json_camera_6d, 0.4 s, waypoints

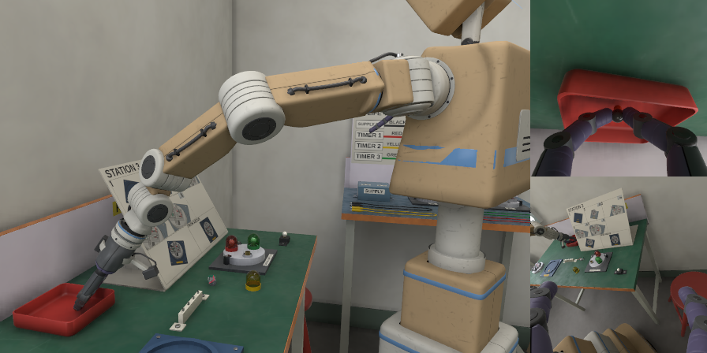R 379 -185 1269, -83 52 -17, -2 28 96, 126, tips 0 -74 146, 0 74 147. L -350 239 735, -59 80 11, 4 16 -99, 7, tips 0 11 145, 0 -13 146. Base. Camera 395, 1 -99 -17
{"right": {"position": [0.379, -0.185, 1.269], "rotation": [-0.550, -0.807, 0.217, -0.025, 0.275, 0.961], "gripper": 0.126, "thumb": [0.000, -0.074, 0.146], "index": [0.000, 0.074, 0.147]}, "left": {"position": [-0.350, 0.239, 0.735], "rotation": [0.809, 0.573, 0.130, 0.042, 0.164, -0.986], "gripper": 0.007, "thumb": [0.000, 0.011, 0.145], "index": [0.000, -0.013, 0.146]}, "base": [0.000, 0.000, 0.000]}

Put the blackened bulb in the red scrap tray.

{"right": {"position": [0.379, -0.185, 1.269], "rotation": [-0.549, -0.807, 0.217, -0.026, 0.276, 0.961], "gripper": 0.126, "thumb": [0.000, -0.074, 0.146], "index": [0.000, 0.074, 0.147]}, "left": {"position": [-0.351, 0.241, 0.735], "rotation": [0.809, 0.574, 0.130, 0.041, 0.165, -0.986], "gripper": 0.000, "thumb": [0.000, -0.014, 0.130], "index": [0.000, 0.024, 0.122]}, "base": [0.000, 0.000, 0.000]}
